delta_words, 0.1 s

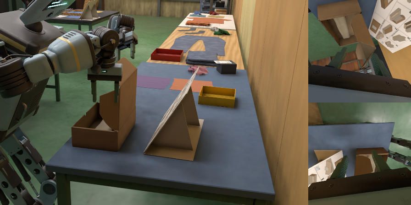R -152 412 1158, -1 100 6, -100 -1 -1, 62. L -118 372 1599, 6 67 -74, 86 -41 -31, 66. Base. Camera 662, 1 34 94, 100 -3 0

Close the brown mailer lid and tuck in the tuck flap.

R right 1 down 3 away 3 tipaway 8 ccw 1 tipleft 1 open 2 L right 6 down 8 near 2 cw 2 tipleft 4 open 2 B500500500
